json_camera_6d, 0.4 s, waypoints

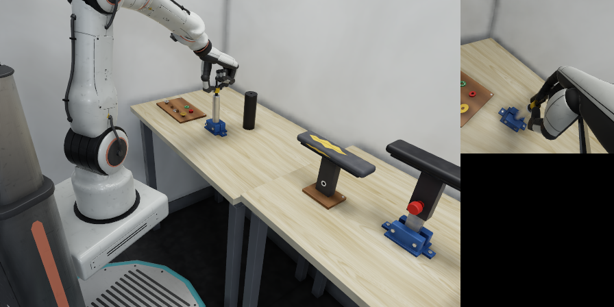R -47 -235 1342, -1 83 55, 76 -36 55, 6, tips 25 46 154, 26 83 157, 9 64 89, -14 61 79, -31 60 72. Base. Camera 1424, 4 -85 -53
{"arm": {"position": [-0.047, -0.235, 1.342], "rotation": [-0.654, -0.426, 0.626, 0.757, -0.356, 0.548], "gripper": 0.006, "thumb": [0.025, 0.046, 0.154], "index": [0.026, 0.083, 0.157], "middle": [0.009, 0.064, 0.089], "ring": [-0.014, 0.061, 0.079], "little": [-0.031, 0.060, 0.072]}, "base": [0.000, 0.000, 0.000]}

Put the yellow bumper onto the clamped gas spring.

{"arm": {"position": [-0.048, -0.224, 1.349], "rotation": [-0.654, -0.426, 0.626, 0.757, -0.357, 0.548], "gripper": 0.000, "thumb": [0.025, 0.054, 0.151], "index": [0.027, 0.075, 0.153], "middle": [0.009, 0.064, 0.088], "ring": [-0.014, 0.062, 0.079], "little": [-0.030, 0.059, 0.072]}, "base": [0.000, 0.000, 0.000]}
